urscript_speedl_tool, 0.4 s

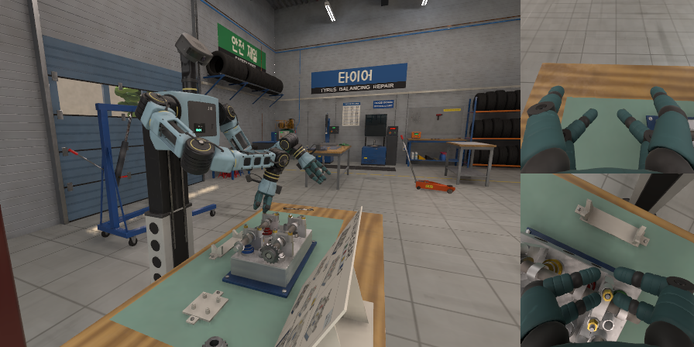R -11 317 971, -34 94 0, -3 -1 100, 14, tips 19 -15 109, 19 15 109, -19 15 109, -19 -15 109. L 274 218 1140, 66 71 -26, -38 2 -92, 112, tips 19 66 131, 19 -66 131, -19 -22 132, -19 23 131. Base. Camera 463, 0 17 99, 100 1 0

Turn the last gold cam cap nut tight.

speedl(in_tool([-0.018, -0.046, -0.007, 0.75, -0.01, -2.05]), a=5) # right
rq_move(224) # right
set_thumb([0.000, 0.000, 0.000]) # right
set_index([0.000, 0.000, 0.000]) # right
set_middle([0.000, 0.000, 0.000]) # right
set_ring([0.000, 0.000, 0.000]) # right
speedl(in_tool([0.000, -0.001, 0.000, 0.00, 0.00, 0.00]), a=5) # left
rq_move(0) # left
set_thumb([0.000, 0.000, 0.000]) # left
set_index([0.000, 0.000, 0.000]) # left
set_middle([0.000, 0.000, 0.000]) # left
set_ring([0.000, 0.000, 0.000]) # left
set_base([0.000, 0.000, 0.000])
